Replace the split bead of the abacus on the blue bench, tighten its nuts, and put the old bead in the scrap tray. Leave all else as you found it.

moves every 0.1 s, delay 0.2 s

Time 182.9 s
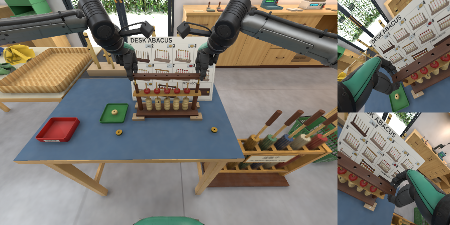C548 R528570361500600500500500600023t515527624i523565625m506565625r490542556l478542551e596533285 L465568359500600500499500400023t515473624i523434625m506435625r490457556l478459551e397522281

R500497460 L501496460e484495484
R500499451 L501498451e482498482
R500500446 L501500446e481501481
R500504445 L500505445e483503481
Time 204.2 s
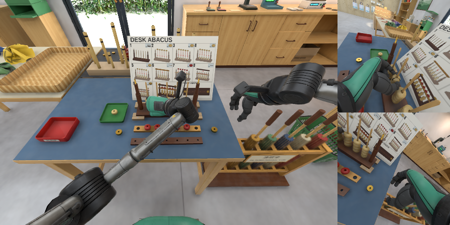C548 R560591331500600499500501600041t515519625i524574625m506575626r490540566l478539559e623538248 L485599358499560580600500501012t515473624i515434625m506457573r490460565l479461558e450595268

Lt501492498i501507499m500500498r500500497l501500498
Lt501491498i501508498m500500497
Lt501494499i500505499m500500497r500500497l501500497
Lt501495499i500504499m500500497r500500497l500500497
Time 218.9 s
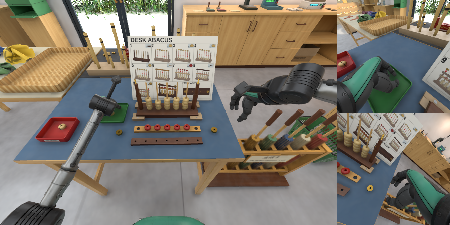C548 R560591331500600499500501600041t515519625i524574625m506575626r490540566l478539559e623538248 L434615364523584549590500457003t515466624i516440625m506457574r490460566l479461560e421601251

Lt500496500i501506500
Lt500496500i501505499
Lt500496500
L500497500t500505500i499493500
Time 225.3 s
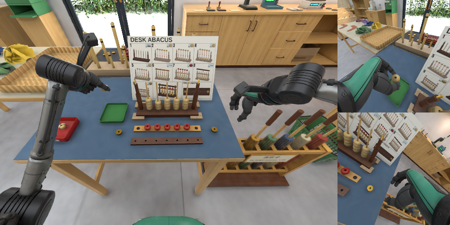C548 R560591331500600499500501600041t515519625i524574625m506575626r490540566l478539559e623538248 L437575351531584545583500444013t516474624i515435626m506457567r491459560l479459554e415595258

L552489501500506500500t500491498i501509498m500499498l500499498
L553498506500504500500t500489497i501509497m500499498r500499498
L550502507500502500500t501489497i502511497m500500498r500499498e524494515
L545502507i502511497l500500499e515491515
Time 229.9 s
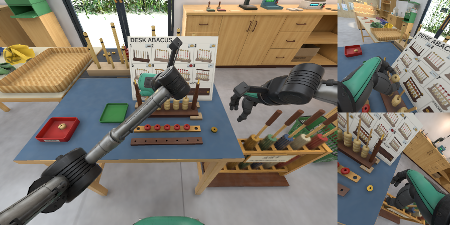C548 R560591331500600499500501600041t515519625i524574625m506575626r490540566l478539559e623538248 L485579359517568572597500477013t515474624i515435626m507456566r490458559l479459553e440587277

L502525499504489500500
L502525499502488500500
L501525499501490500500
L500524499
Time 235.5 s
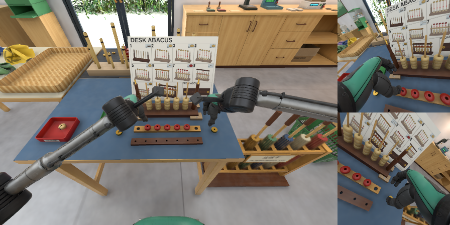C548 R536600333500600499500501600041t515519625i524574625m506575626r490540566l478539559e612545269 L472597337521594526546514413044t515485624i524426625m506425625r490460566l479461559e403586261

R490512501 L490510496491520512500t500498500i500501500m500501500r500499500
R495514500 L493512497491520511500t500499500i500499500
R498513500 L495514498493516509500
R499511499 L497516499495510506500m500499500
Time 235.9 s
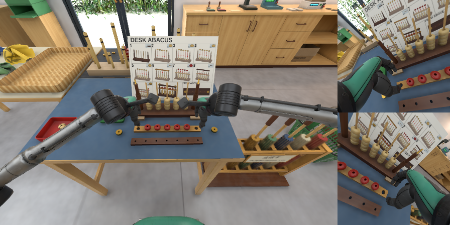C548 R529605334500600499500501600041t515519625i524574625m506575626r490540566l478539559e607547274 L467601334509599508517507402041t515482624i524426626m506426625r490460566l479461559e397580261

R500509500 L499516499497505503500
R500507500 L500513499
R500503500
L500502500
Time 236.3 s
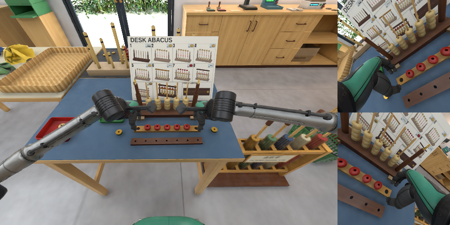C548 R528610334500600499500501600041t515519625i524574625m506575626r490540566l478539559e606549274 L465608333500600499500499400041t515481624i524426626m506425625r490459566l479461559e396579261

L500500500
hold
hold
R501505500 L498505500
R501511500 L497510500
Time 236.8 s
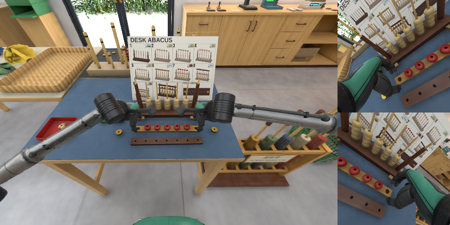C548 R528611334500600499500501600041t515519625i524574625m506575626r490540566l478539559e606550274 L465610333500600499500499400041t515481624i524426626m506425625r490459566l479461559e396579261

R501514499 L498514500
R500514499500499500500 L499513500
R500511500 L500511499e498500498
R500508500 L500507499
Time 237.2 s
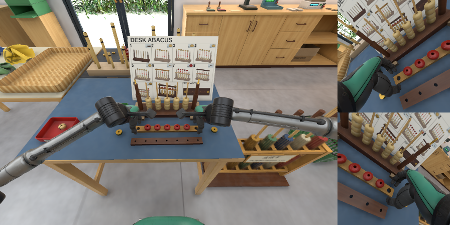C548 R529615334500600499500501600041t515519625i524574625m506575626r490540566l478539559e606551274 L464614333500600499500499400041t515481624i524426626m506425625r490459566l479461559e395580259

L500503500
L500502500
hold
hold
Rt500506500i500495500m500495500 L500501500t500495500i500505500m500505500
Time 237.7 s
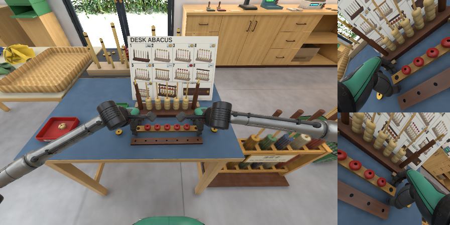C548 R529618334500600499499501600041t515519625i524574625m506575625r490540566l478539559e606553274 L464616333500600500500500400040t515481624i524426625m506425625r490459566l479461559e395580259

R500500500500501500500 L500500500
Rt500505500i500495500m500495500 Li500505500m500505500
R500500500500500500500t500505500i500495500m500495500 Lt500496500i500506500m500505500
Rt500505500i500495500m500495500 L500500499500500500500t500496500m500505500
Rt500505500i500495500m500495500 Lt500496500i500506500m500505500
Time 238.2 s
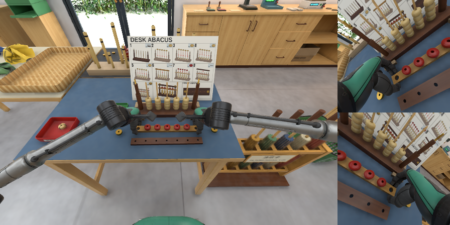C548 R529618334500600500500500600030t515525625i524569625m506569625r490540566l478539559e606553274 L464616333500600500500500400031t515477624i524430626m506431625r490459566l479461559e395580259

R500500500t500502500i500499500m500499500 Lt500501500i500506500m501500500
Rt500507498i499497499m500497499r500501499 Lt500495499i499503499m500502499
R500500500t501513496i499495498m500495497r500500497l501500497 Lt501489497i499504498m500504498r500500497l500500498
Rt501516495i499493498m500493497 Lt501484496i499506498m499506498l501500497
Rr500500497 Lr500500497
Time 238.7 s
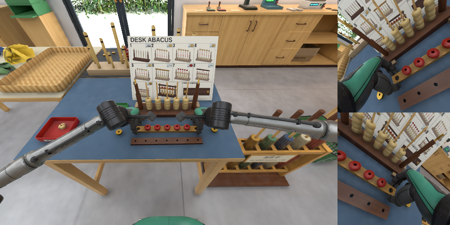C548 R529618334500600499500501600025t515526625i524566626m506566626r490540566l478539559e606553274 L464616333500600500500500400026t515476625i524435626m506434625r490459566l479461559e395580259

Ri499493498r500500497l501501498 Li499508498m500506498r500500497l501499497
R500499500r500500497l501501498 L500499500
R500495500r500500497l500501498 L500496500r499500497l500500498
R500491500 L500491500r499500497l500500498
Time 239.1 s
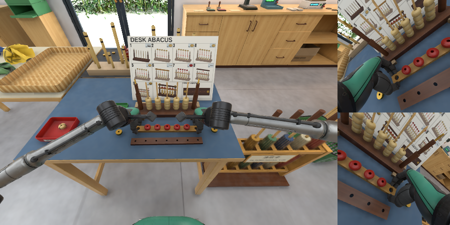C548 R529618334500600499500501600023t515528624i524566625m507566625r490540562l479539556e606553274 L464616333500600500500500400023t515473624i524435626m506435625r491460562l479461556e395580259

R500485500r500500497l500500498 L500484500
R500480500e502489501 L500479500r500499497l500499498
R500473500r499501498l500501498 L500473500
R500467500 L500468500
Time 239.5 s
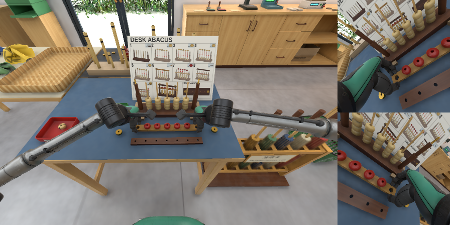C548 R529614334500600500500500600023t515528624i523566625m507566625r491540559l479540554e606552274 L464613333500600499500499400023t515473624i524435626m506435625r490460559l479460553e395579259

R500463500 L501463500r500499499l500499499
R499460501r500502499l500501499 L501459500
R499458501 L501457500
R499457501e500481503 L501457501r500499499
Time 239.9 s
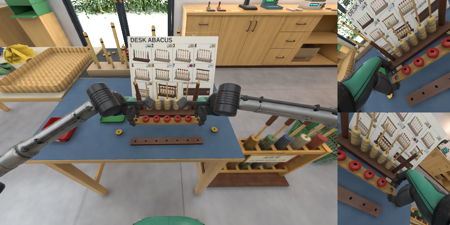C548 R529602334500600500500500600023t515528624i523566625m507566625r490541557l478541552e607547274 L464600333500600500500500400023t515473624i524435626m506435625r490459557l478459552e395576263

R499457502 L501457503e506485519
R499457505 L501458505
R499460512 L501460511
R499465519 L501464518
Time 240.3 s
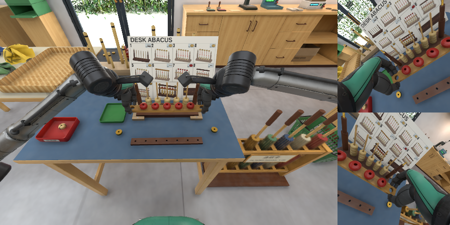C548 R529584335500600500500500600023t515528624i523566625m507566625r490542556l478542551e607539275 L464583333500600500500500400023t515473624i524435626m506435625r490458556l478458551e397572270

R498474526 L501473526
R498483530 L501484530
R499492531 L501493531
R499497530 L501497530
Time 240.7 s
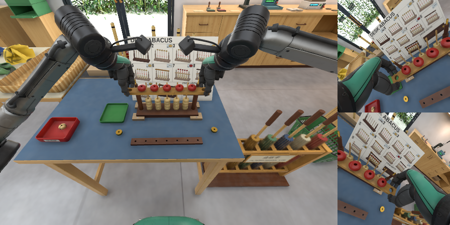C548 R528570342500600499500501600023t515528624i523566625m507566625r490542556l478542551e604535279 L464568340500600499500499400023t515473624i524435626m506435625r490457556l478458551e402565279

R498499526 L501500526
R499500523e490497508 L501501523
R499501519 L501502519
R499503515t503514496m499492497r500501499 L501503515
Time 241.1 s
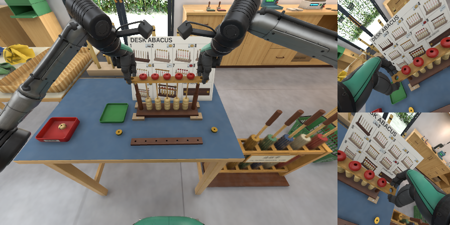C548 R528568354500600499500501600023t514528624i523566625m507566625r490542556l478542551e599534283 L464566352500600499500499400023t515473624i524435626m506435625r490457556l478458551e407563283

R498505510 L501505509
R498506505 L501506505
R499504502
R499502500
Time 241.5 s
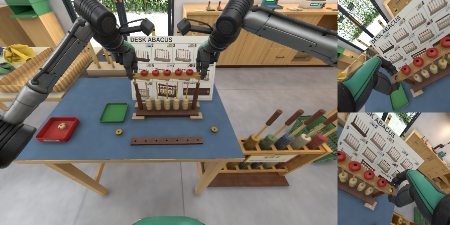C548 R528568360500600499500501600023t514528624i523566625m506566625r490543556l478542551e596534285 L464567358500600499500499400023t515473624i524435626m506435625r490457556l478458551e409562285

hold
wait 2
L501501501
R498500501 L501501502
R498502501 L501502502
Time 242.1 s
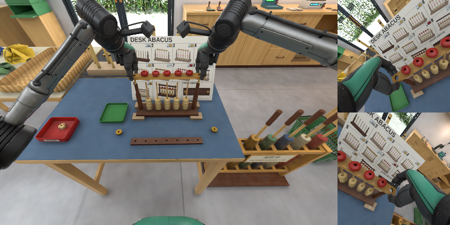C548 R528569361500600499500501600023t514528624i523566625m506566625r490543556l478542551e596534285 L464568359500600499500499400023t515473624i524435626m506435625r490457556l478458551e409562285

R498504500 L501504501
R499506499 L501506500
R499506500 L501506500
R499506500 L501506500
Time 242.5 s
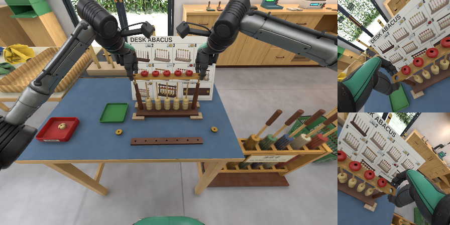C548 R528570361500600499500501600023t514528624i523566625m506566625r490543556l478542551e596534285 L464569360500600499500499400023t515473624i524435626m506435625r490457556l478458551e410562285

R499507500 L501507500
R499507499 L501507499
R499507499 L501507499
R499506499 L501506500t503486497
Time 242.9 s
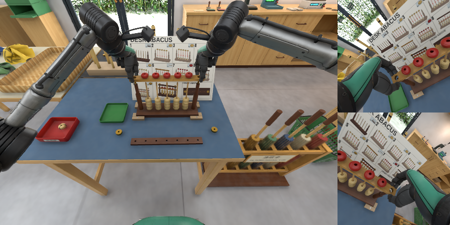C548 R528572361500600500500500600023t514528624i523566625m506566625r490543556l478542551e596536285 L464571360500600499500499400023t515473624i524435626m506435625r490457556l478458551e409563284

R499506500 L501507500
R499506500 L501507500
R498507500 L501507499
R498507499 L501507499e497500498
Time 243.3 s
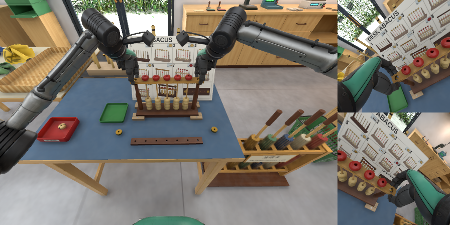C548 R528575361500600500500500600023t515528624i523566625m506566625r490543556l478542551e596537285 L464573360500600499500499400023t515473624i524435626m506435625r490457556l478458551e409564283

R498507499 L501507500
R499507499t504515497 L501506500
R499507499 L501507500
R499507500 L501507500
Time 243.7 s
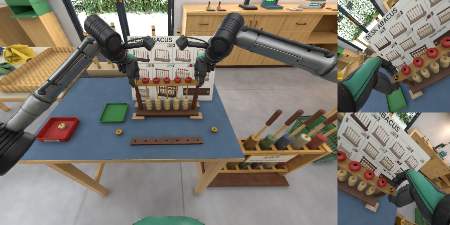C548 R528577361501600500500500600023t514528624i523566625m506566625r490543556l478542551e596538285 L464576360500600499500499400023t515473624i524435626m506435625r490457556l478458551e408565283

R499507500 L501507500
R498507500 L501507499
R498507499 L501507499
R499506499 L501507500
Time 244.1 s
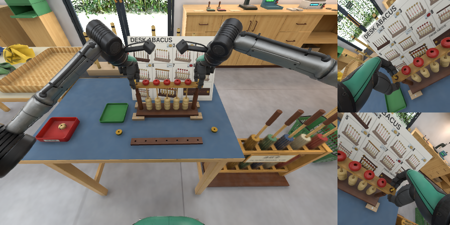C548 R528580361500600499500501600023t515528625i523566625m506566625r490543556l478542551e596539285 L464578360500600499500499400023t515473624i524435625m506435625r490457556l478458551e408566282

R499506499 L501507500
R499506500 L501507500
R498507500 L501507499
R498507499 L501507499
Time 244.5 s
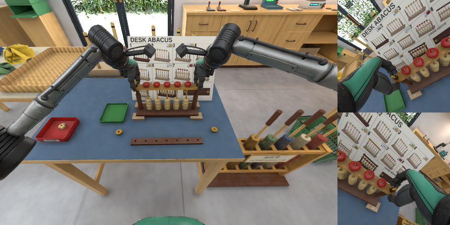C548 R528582361500600499500501600023t515528625i523566625m506566625r490543556l478542551e596540285 L464581360500600499500499400023t515473624i524435625m506435625r490457556l478458551e408567281

R498507499 L501507500
R499506499 L501507500
R499506500 L501507499
R499507500 L501507499
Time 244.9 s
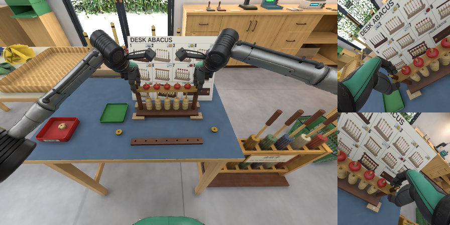C548 R528585361500600499500501600023t515528625i523566625m506566625r490543556l478542551e596541285 L464583360500600499500499400023t515473624i524435625m506435625r490457556l478458551e407568280

R498507499e500499500 L501507500
R498507499 L501507500
R498506499 L501507499
R499507499 L501507499
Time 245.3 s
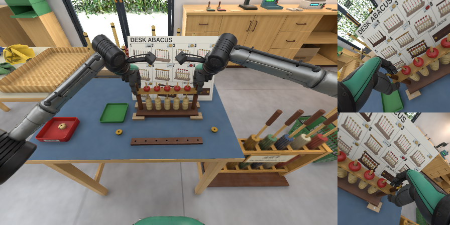C548 R528587361501600499500501600023t515527625i523566625m506566625r490543556l478542551e596541285 L464586360500600499500499400023t515473624i524435626m506435625r490457556l478458551e407569280

R499507499 L501507500
R498505499 L501505500
R500499500 L500499500
R499499500
